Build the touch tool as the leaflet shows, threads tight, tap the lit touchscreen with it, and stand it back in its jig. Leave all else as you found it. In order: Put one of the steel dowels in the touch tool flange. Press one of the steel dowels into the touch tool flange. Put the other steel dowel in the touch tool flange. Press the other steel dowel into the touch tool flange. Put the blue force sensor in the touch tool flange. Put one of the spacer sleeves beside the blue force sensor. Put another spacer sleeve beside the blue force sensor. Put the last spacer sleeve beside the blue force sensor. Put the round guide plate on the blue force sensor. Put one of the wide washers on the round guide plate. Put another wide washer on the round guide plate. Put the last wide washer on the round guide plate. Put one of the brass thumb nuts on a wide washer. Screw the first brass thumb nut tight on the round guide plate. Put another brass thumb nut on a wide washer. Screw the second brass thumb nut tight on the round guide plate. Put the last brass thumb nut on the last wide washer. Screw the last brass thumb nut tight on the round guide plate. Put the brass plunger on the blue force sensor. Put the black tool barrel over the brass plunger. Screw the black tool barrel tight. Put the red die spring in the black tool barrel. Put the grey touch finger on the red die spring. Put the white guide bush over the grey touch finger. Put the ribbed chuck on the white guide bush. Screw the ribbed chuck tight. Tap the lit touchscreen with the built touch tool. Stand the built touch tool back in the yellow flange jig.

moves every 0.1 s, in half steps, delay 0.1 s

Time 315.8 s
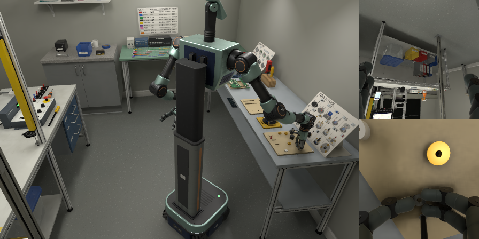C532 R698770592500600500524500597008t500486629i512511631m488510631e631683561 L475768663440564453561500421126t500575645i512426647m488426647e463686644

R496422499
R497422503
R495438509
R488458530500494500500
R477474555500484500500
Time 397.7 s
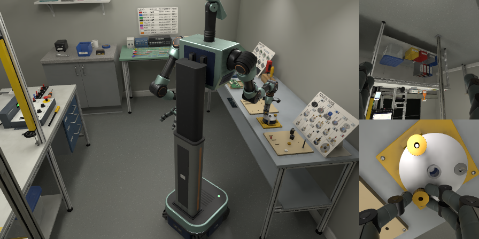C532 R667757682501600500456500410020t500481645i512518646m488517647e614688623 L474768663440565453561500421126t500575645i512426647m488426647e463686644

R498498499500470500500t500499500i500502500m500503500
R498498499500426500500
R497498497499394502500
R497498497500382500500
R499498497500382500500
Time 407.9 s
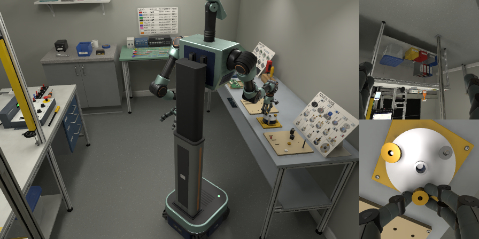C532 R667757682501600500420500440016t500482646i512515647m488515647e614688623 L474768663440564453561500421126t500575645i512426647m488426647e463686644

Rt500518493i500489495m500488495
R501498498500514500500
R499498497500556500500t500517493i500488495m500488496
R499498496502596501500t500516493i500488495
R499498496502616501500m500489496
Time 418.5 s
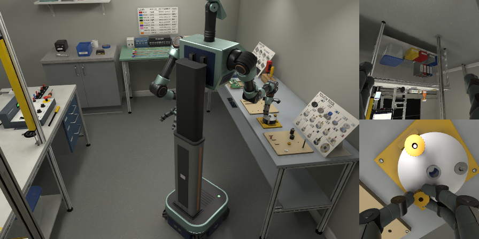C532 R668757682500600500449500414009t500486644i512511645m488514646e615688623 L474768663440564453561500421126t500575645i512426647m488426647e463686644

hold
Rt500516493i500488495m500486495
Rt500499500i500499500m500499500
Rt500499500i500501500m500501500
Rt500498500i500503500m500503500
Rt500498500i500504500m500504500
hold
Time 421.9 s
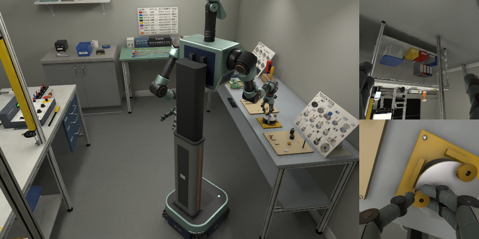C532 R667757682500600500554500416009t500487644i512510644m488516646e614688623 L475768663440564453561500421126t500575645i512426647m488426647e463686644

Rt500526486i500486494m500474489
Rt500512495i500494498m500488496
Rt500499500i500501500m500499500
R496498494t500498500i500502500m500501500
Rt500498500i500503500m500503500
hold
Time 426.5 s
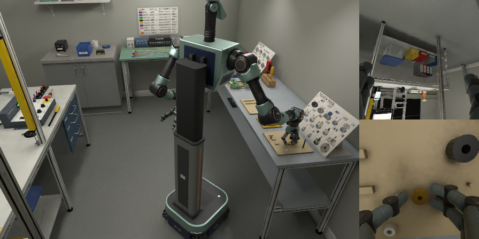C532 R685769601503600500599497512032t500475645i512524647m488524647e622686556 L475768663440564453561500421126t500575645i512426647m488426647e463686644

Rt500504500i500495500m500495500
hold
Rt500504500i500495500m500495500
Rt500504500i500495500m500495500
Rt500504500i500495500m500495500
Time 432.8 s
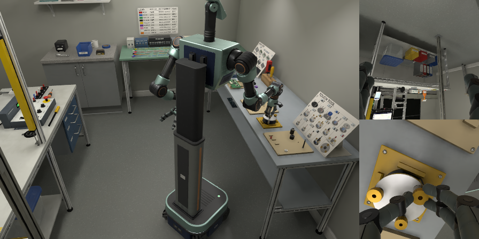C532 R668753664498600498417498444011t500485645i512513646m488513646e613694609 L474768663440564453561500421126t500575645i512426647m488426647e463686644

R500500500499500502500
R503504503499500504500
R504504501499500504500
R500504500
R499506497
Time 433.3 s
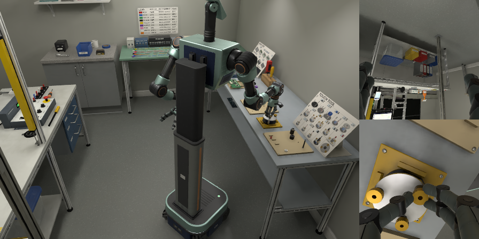C532 R669754664496600497417495444011t500485645i512513646m488513646e615693610 L475768663440564453561500421126t500575645i512426647m488426647e463686644

R499510497
R499508497
hold
R498500499
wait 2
R499500497500546500500
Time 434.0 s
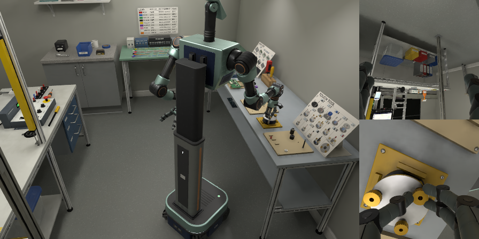C532 R669756664496600497417495444011t500485645i512513646m488513646e615693610 L474768663440564453561500421126t500575645i512426647m488426647e463686644

R499500497500594500500
R499500496500618500500
R498500495502618501500
R497500497502620501500
R497500497500618500500
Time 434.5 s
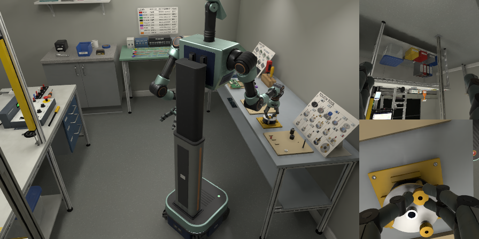C532 R669756664496600502403495525011t500484645i512513646m488513646e614694607 L474768663440564453561500421126t500575645i512426647m488426647e463686644

R497500497500618500500i500489496m500488495
R497500497500622500500
R494500498502622501500
R496500499502618501500
R496500499500620500500
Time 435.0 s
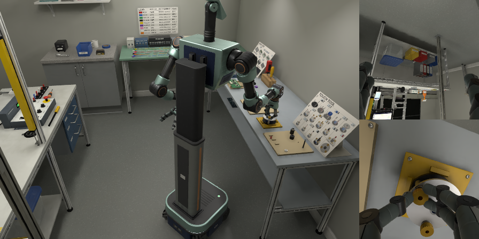C532 R668756664500600505485495599011t500485645i512513646m488513646e612696605 L474768663440564453561500421126t500575645i512426647m488426647e463686644

R496500501500620500500
R496500501500620500500
R496500501502620501500
R496500501502620501500
R497500501502620501500
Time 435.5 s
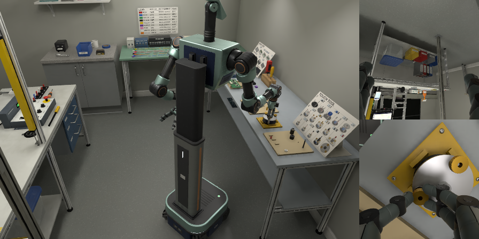C532 R668756664504600504572494569011t500485645i512513646m488513646e609696606 L474768663440564453561500421126t500575645i512426647m488426647e463686644

R497500501500618500500
R497498501500620500500
R499500502500620500500
R499500502500618500500
R499498502501622498500
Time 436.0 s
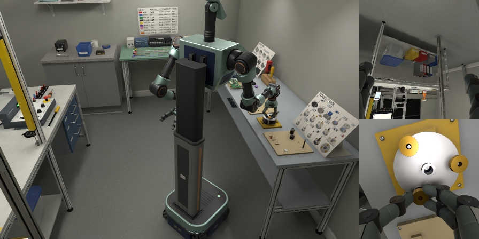C532 R668756664505600498596494471011t500485645i512513646m488513646e609695609 L474768663440564453561500421126t500575645i512426647m488426647e463686644

R500500500501622498500
R500500500502620501500
R500500500502620501500
R500500500500620500500t500512495i500491497m500489496
R501498498500622500500t500505498i500496499m500495498
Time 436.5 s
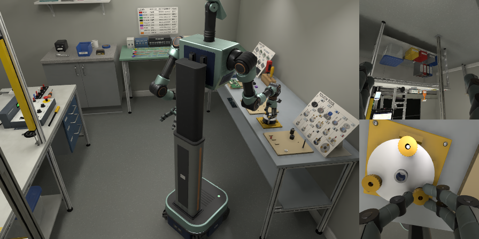C532 R668756664501600495520495402011t500485645i512513646m488513646e612694611 L474768663440564453561500421126t500575645i512426647m488426647e463686644

R501500498500618500500t500499500i500501500m500501500
R501500498500586500500t500498500i500502500m500502500
R501498498501540498500t500497500i500503500m500503500
R498498499t500497500i500504500m500503500
R498498499t500497500m500503500
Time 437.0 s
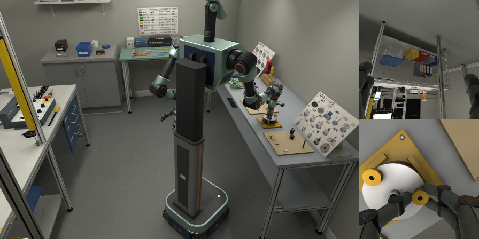C532 R668756664498600495452495412018t500481645i512516647m488516646e614693611 L474768663440564453561500421126t500575645i512426647m488426647e463686644

Rt500499500
R499498497500466500500i500502500m500502500
R498498499500420500500i500502500m500502500
R496498499502390501500t500499500m500502500
R496498499500384500500
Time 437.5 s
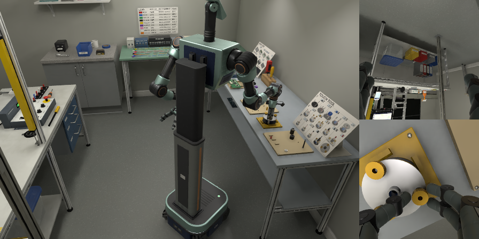C532 R668756665500600495487495401022t500480645i512519647m488519646e612694611 L475768663440564453561500421126t500575645i512426647m488426647e463686644

R497498497500382500500
R497498497500380500500t500499501
R497498497502380501500
R497498497500380500500
R498498495500382500500
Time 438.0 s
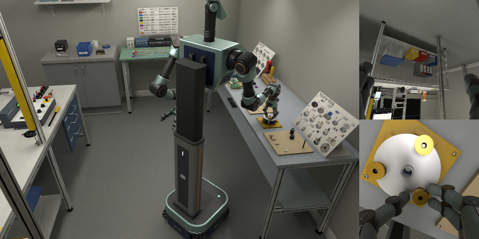C532 R668756664504600498579496439025t500478646i512520647m488520646e610695609 L474768663440564453561500421126t500575645i512426647m488426647e463686644

R499498496499380502500
R499498496499382502500
R499498496499380502500
R499500497499378502500
R501500498499380502500
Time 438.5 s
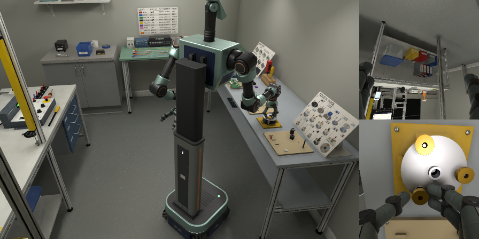C532 R668756664503600501592497540025t500478646i512520647m488520646e610696607 L474768663440564453561500421126t500575645i512426647m488426647e463686644

R501498498500380500500
R501496498498382499500
R501498496498380499500
R501498498498380499500
R501498498498380499500
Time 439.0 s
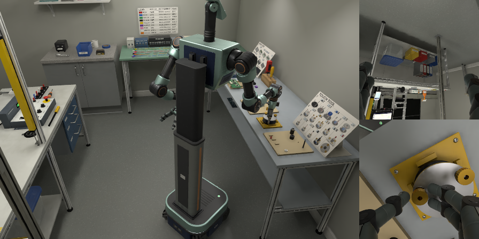C532 R668756664501600502509498600025t500478646i512520647m488520646e611695606 L474768663440564453561500421126t500575645i512426647m488426647e463686644

R500498500498382499500
R500498500498382499500
R500498500498378499500
R500498500498380499500
R500498500498378499500
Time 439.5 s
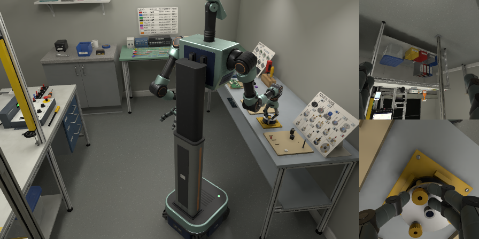C532 R669756664500600501412499547025t500478646i512520647m488520646e612695608 L474768663440564453561500421126t500575645i512426647m488426647e463686644

R498498499498382499500
R498498499501380498500
R497498501501382498500
R498498499501402498500t500506500i500495500m500496500
R498498499500448500500
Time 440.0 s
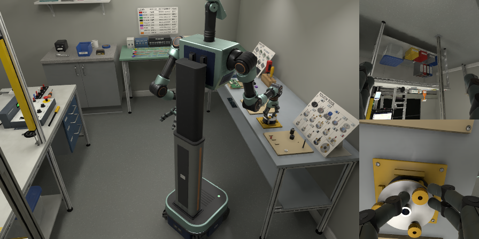C532 R669756664501600500413501451023t500479646i512519647m488520646e612695608 L474768663440564453561500421126t500575645i512426647m488426647e463686644

R498498499500482500500t500506500i500495500m500496500
Rt500506500i500495500m500495500
Rt500500499i500498500
Rt500500499i500500499m500495500
R499500497t500507497i500495498m500497499
Rt500514495i500491497m500494497
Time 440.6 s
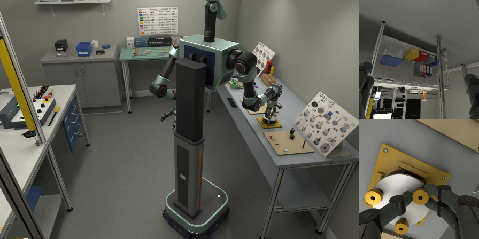C532 R669756664501600500417501444014t500484646i512515646m488514647e612695608 L474768663440564453561500421126t500575645i512426647m488426647e463686644

Rt500515495m500494497
Rt500513495i500491497m500493497
R497498497500522500500
R497498497500566500500
R497498497500602500500
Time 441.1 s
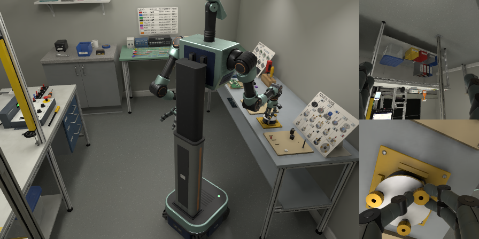C532 R669756664501600500404501471012t500486645i512515646m488514646e612695608 L475768663440564453561500421126t500575645i512426647m488426647e463686644

R497498497500616500500t500513495i500490497m500491497
R497498497502618501500t500515494i500488496m500490496
R497498497502620501500t500516493i500487495m500489496
R497498497500622500500i500488495
R497498497500622500500
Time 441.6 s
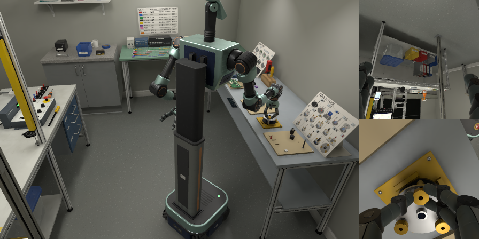C532 R669756664500600500421500561011t500485645i512514646m488514646e612695608 L475768663440564453561500421126t500575645i512426647m488426647e463686644

R496498499500618500500
R496498499503618499500
R496498499503620499500
R496498501500620500500
R496498501500620500500
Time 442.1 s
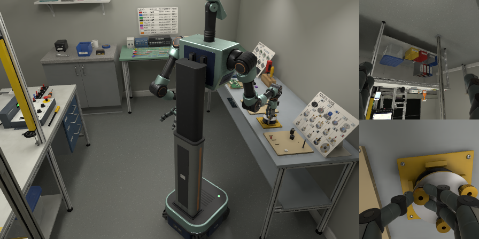C532 R668756663500600499526500597011t500485645i512514646m488513646e612695608 L474768663440564453561500421126t500575645i512426647m488426647e463686644

R496498501502620501500
R497498501503618499500
R497498501500620500500
R497498501500620500500
R499498502502618501500
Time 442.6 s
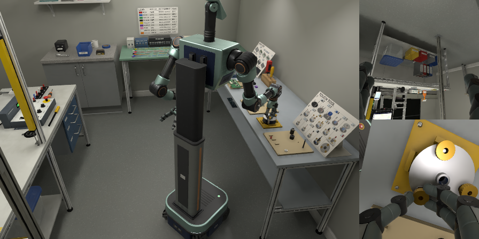C532 R668756664500600500594500534011t500486645i512514646m488514646e611695608 L474768663440564453561500421126t500575645i512426647m488426647e463686644

R499498502503618499500
R499498502501618498500
R500498500500620500500
R500498500500618500500
R500498500500620500500
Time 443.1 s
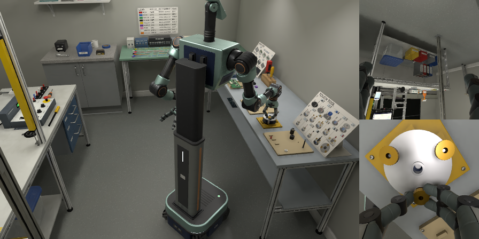C532 R668756664500600500576500435011t500486645i512514646m488514646e611695608 L474768663440564453561500421126t500575645i512426647m488426647e463686644

R500498500500622500500
R501498498503618499500
R501498498503620499500t500511496i500492497m500493497
R501498498500620500500t500503499i500498499m500498499
R501498498500608500500t500499500i500501500m500501500
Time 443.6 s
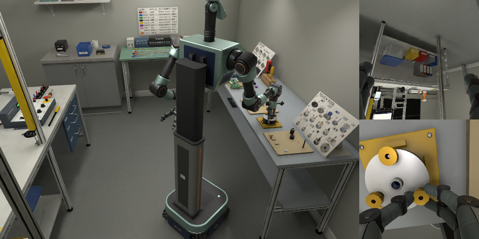C532 R668756665501600500480500402012t500485646i512515646m488514646e612695608 L474768663440564453561500421126t500575645i512426647m488426647e463686644

R499498497500568500500t500498500i500502500m500502500
R499498497500526500500t500497500i500503500m500503500
Rt500495500i500505500m500505500
Rt500495499i500505500
Ri500503500m500503500
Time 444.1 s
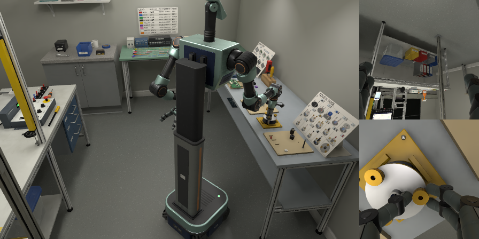C532 R668756664501600500451500413023t500480646i512520647m488519646e612695608 L474768663440564453561500421126t500575645i512426647m488426647e463686644

R499498497500470500500t500499500i500501500
R498498499500424500500
R496500499500392500500t500499501
R496500499500382500500
R496498499500378500500
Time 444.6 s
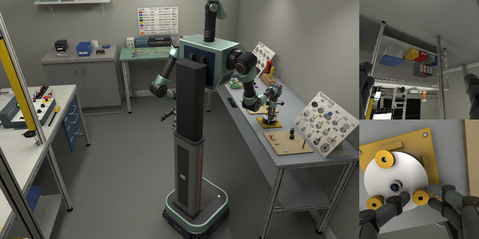C532 R668756664501600500516500401025t500478646i512521647m488520646e612695608 L474768663440564453561500421126t500575645i512426647m488426647e463686644

R496496499500382500500
R497498497500382500500
R497498497500382500500
R499498497500380500500
R499498497498382499500
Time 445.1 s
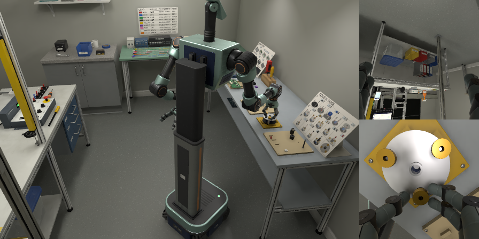C532 R668756664500600500594500466025t500478646i512521647m488520646e611695608 L474768663440564453561500421126t500575645i512426647m488426647e463686644

R499498496498382499500
R499498497500380500500
R499498496500378500500
R499498496500380500500
R501498496500378500500
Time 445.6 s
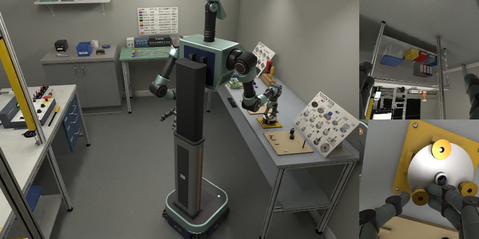C532 R668756664501600500576500565025t500478646i512521647m488520646e611695608 L474768663440564453561500421126t500575645i512426647m488426647e463686644

R501498498500382500500
R501498498500378500500
R501498498498378499500
R501498498498380499500
R500498500500382500500
